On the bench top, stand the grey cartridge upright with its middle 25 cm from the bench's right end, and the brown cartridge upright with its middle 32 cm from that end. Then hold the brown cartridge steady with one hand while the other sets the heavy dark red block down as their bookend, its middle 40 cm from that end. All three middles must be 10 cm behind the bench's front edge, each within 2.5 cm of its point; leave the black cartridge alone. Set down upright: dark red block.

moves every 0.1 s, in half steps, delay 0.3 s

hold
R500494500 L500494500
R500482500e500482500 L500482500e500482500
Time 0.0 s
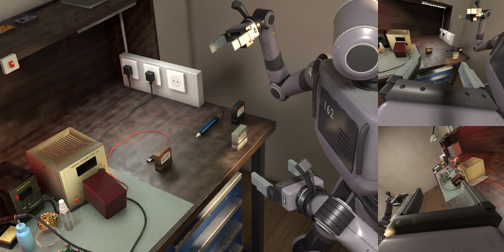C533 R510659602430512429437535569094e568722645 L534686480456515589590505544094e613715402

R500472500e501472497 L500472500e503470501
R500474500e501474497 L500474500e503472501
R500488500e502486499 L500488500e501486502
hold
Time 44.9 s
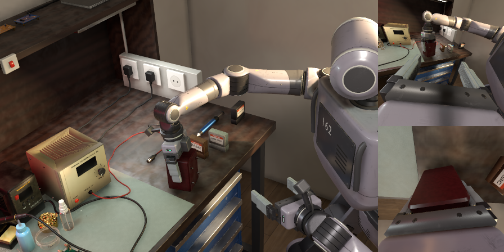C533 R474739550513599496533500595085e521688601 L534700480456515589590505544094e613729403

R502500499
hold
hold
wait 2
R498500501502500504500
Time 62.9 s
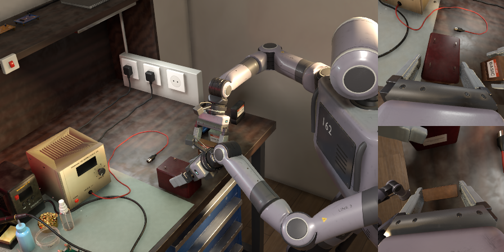C533 R494743579474588461417500556086e556695655 L474738546437565543557500582094e550722465

hold
hold
R500500500500500500468 L500500500500500500472
hold
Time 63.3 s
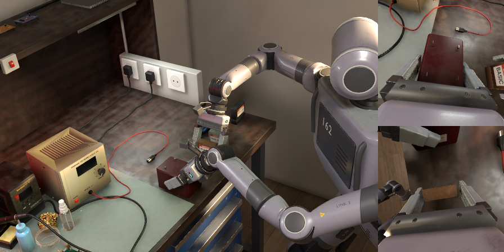C533 R494743579474588461417500556086e556695655 L471741548437565543557500582094e550722470

hold
hold
hold
hold
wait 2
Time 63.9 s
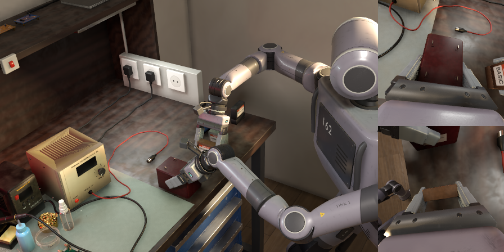C533 R494743579474588461417500556070e556695655 L471742548437565543557500582085e550722470

L500490500
L502480504
L509470514
L518470529e494484510
L530478543e492478511
L534490552501500502500e490470512
L533504550e494476514
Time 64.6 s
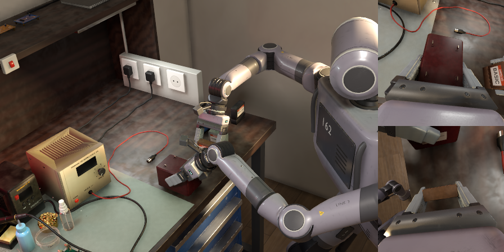C533 R494743579474588461417500556070e556695655 L471739549438565543557500582085e549721471

L530514543e496486515
L520518528501498502500e499496512
L511516514
L505510506
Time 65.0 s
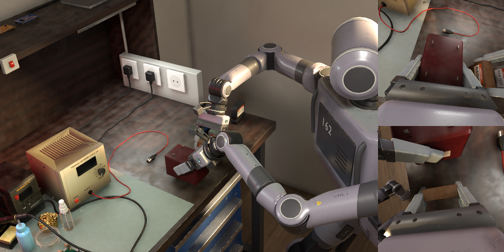C533 R494743579474588461417500556070e556695655 L478737559437565543557500582085e548715474

L503506501
hold
L499502498500500500510
hold
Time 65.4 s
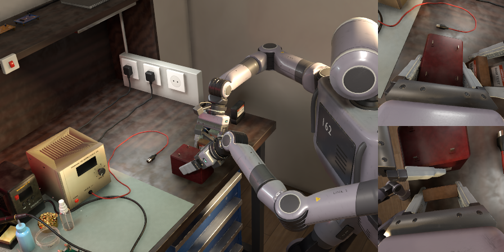C533 R494743579474588461417500556070e556695655 L481741564436564543556500583085e548716476

hold
hold
hold
hold
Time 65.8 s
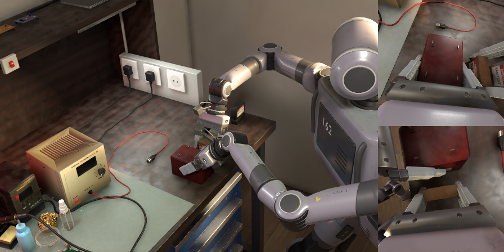C533 R494743579474588461417500556070e556695655 L481742564437565543556500583085e548716476

hold
hold
L504492498
L509478496
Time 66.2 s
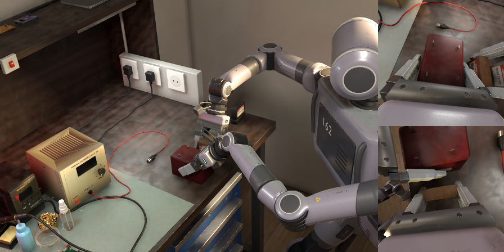C533 R494743579474588461417500556070e556695655 L481742563436564543556500583094e548716476

L515460490
R500500500500500500516 L522446485
L531434481
L540428478
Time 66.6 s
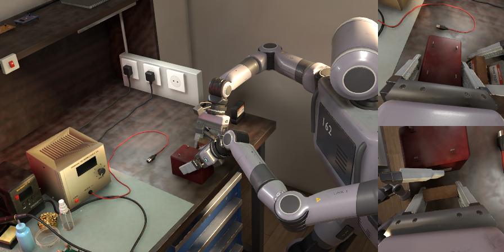C533 R494743579474588461417500556070e556695655 L482739563436564543556500583094e547715475

L553430472
L567438468
L578446464
R500498500 L584452463
